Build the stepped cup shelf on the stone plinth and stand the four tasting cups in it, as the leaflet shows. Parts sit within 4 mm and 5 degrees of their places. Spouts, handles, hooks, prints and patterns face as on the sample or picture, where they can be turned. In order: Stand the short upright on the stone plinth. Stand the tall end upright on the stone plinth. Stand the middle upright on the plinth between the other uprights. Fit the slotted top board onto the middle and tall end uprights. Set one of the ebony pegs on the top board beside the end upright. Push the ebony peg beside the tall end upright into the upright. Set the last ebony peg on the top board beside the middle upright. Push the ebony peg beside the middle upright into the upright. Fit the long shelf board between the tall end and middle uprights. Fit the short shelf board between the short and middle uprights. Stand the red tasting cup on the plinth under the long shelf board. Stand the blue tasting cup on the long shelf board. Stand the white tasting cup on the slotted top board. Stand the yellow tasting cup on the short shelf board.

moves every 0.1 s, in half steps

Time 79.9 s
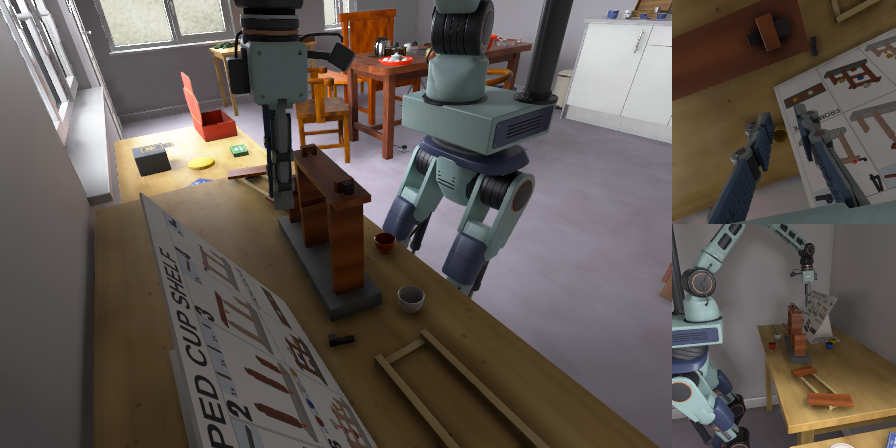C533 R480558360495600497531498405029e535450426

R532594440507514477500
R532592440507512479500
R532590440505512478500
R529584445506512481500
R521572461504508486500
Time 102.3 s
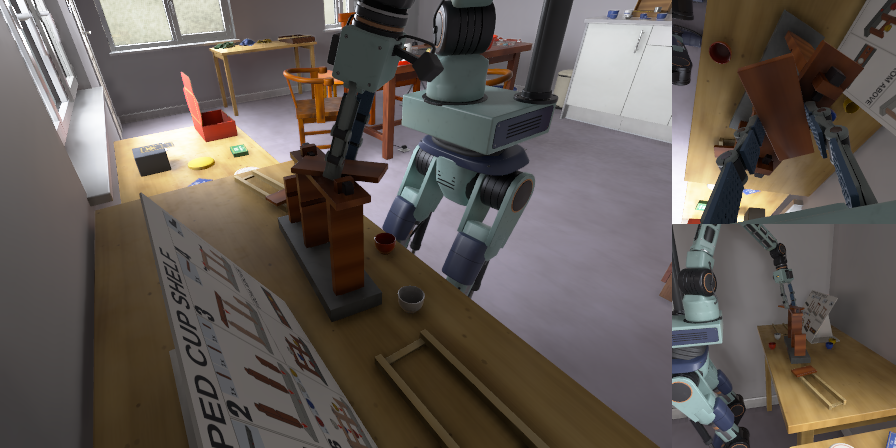C533 R501553380472596510463499407051e565439432

R500500500500500500500
hold
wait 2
R500500500500500500513
hold
hold
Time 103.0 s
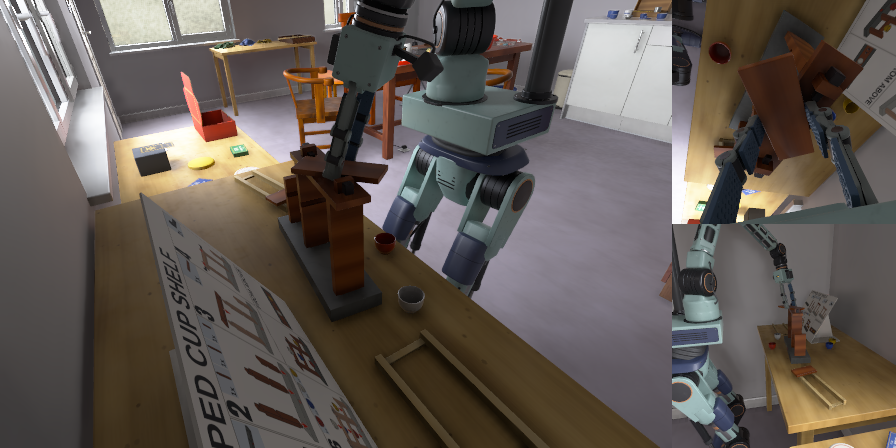C533 R501553380472596510463499407057e565439432

hold
hold
hold
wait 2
R505484498
R510464496
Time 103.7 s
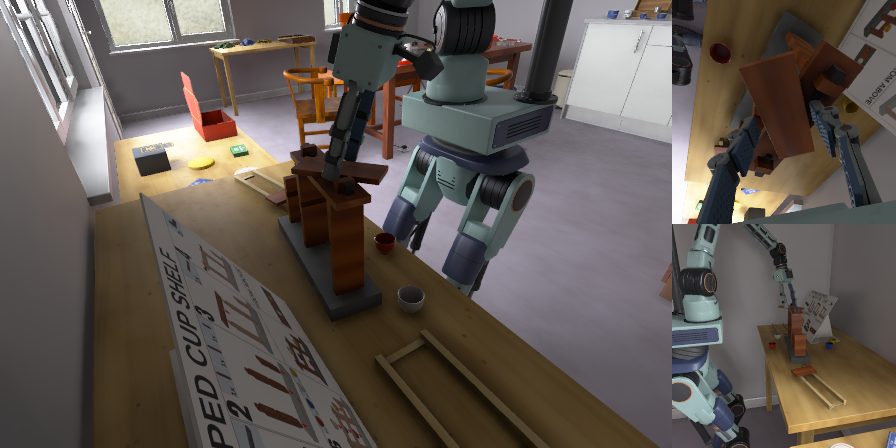C533 R501552380472596510463499407065e565439433

R516452494
R516450494
R513458495
R508472497
R503488499
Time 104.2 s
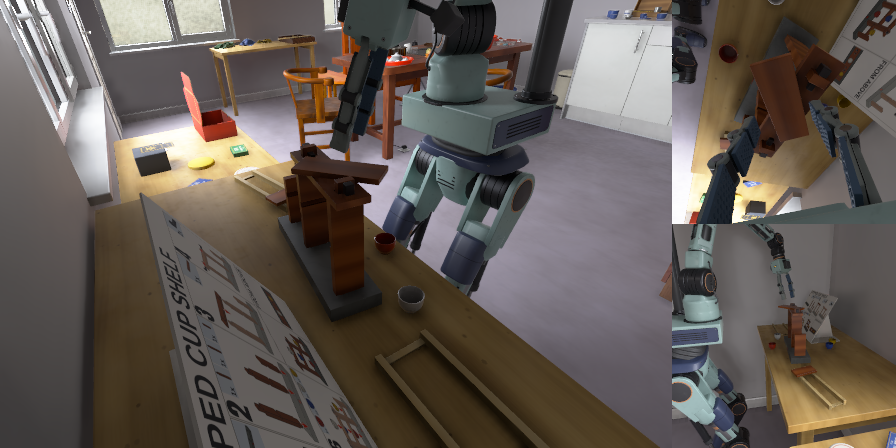C533 R504541379472596510463499407065e567436439

hold
R500500500
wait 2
B499498500
B498494500
B497489500
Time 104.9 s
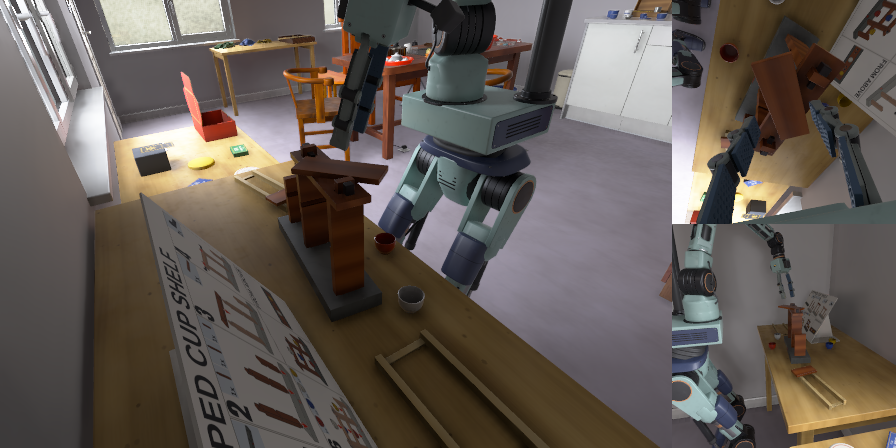C533 R504540380472595510463499407065e566436440

B497485500
B496481500
B494477500
B493475500
B492472500
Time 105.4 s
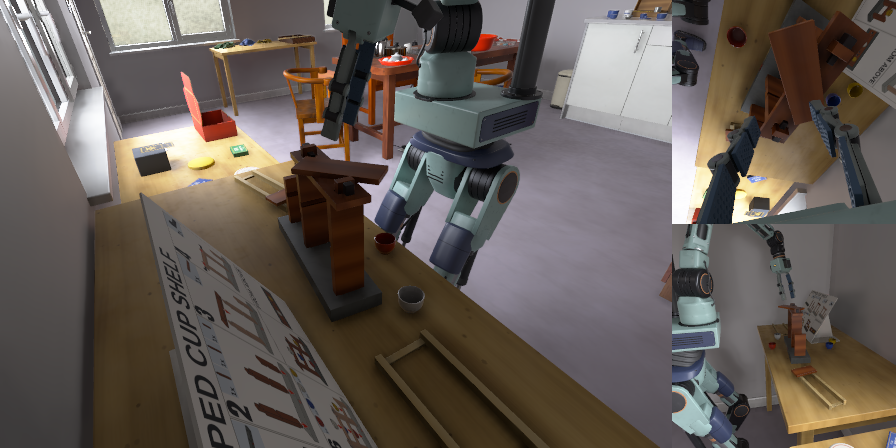C533 R501540390472596510463499407065e563436451

B492469500
B491466500
B491464500
B491463500
B490462500
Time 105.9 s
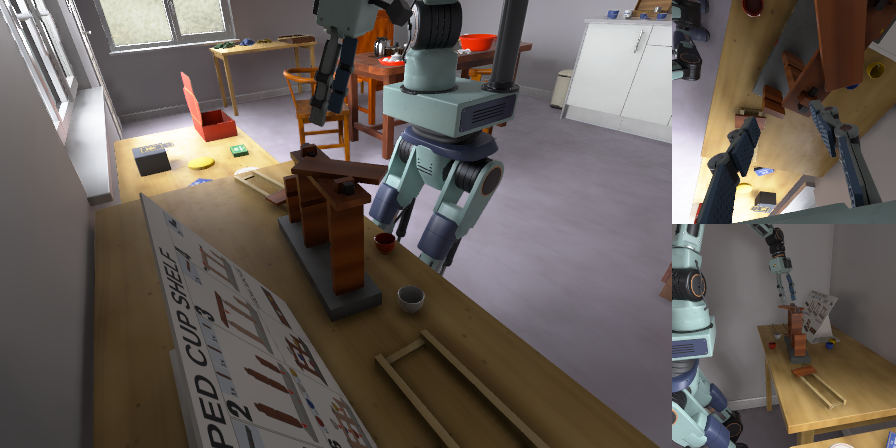C533 R495540409472595510463499407065e557436469

B490463500
B490463500
B491464500
B491465500
B491467500
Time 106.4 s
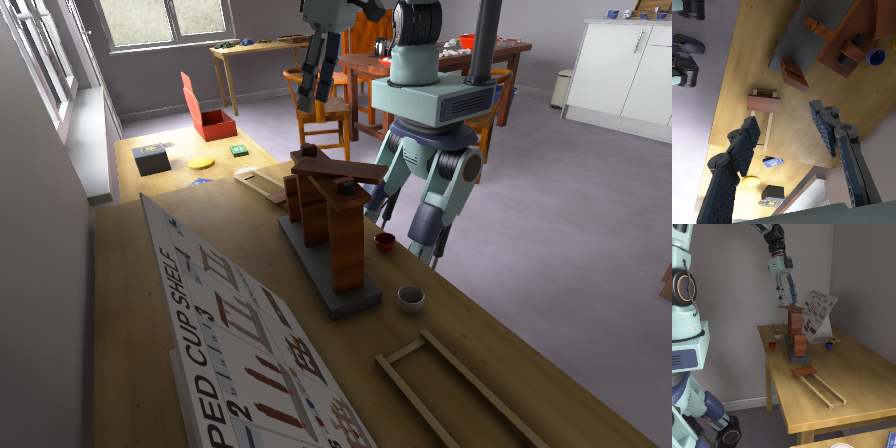C533 R488540429472596510463499407065e550436489

B492469500
B493471500
B494475500
B494478500
B495482500
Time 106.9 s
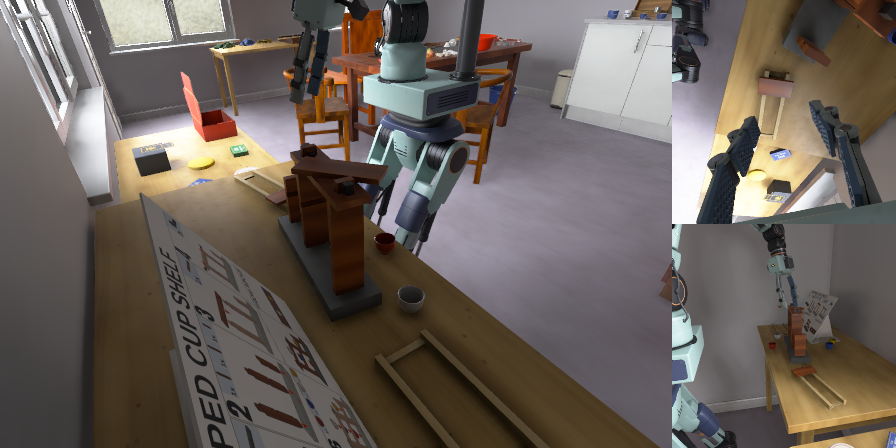C533 R483540443472596510463499407065e545436504

B496485500
B497490500
B498494500
hold
hold
